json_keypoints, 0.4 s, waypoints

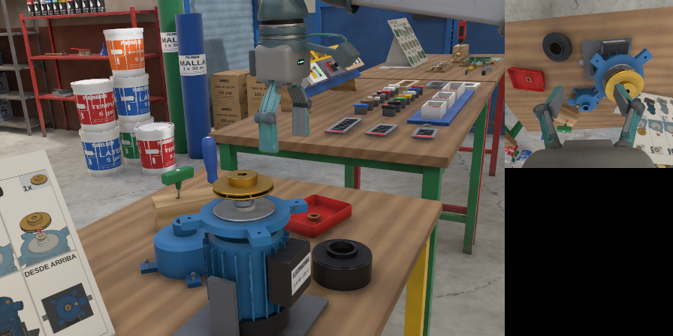R 792 91 275, 0 0 -100, 4 100 0, 82. Base. Camera 490 680 451, 50 -81 -31, -86 -51 -5
{"arm": {"points": [791.8, 90.9, 394.6, 790.1, 40.4, 274.4, 793.6, 142.2, 274.7]}, "base": [0.0, 0.0, 0.000]}

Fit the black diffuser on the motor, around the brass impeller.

{"arm": {"points": [759.8, 5.3, 300.4, 758.2, -41.2, 180.6, 761.4, 51.1, 180.3]}, "base": [0.0, 0.1, 0.000]}
